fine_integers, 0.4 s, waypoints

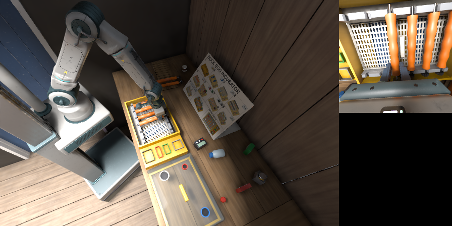R 353 -319 87, 6 -3 -100, 42 91 0, 22. Base. Camera 24 -708 881, 40 38 -83, 69 -73 0
35315,-31924,8727,6589,30008,-223,2244,0,0,0

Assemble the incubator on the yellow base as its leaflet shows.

35458,-32014,7676,6687,30467,-76,1348,0,-3,1
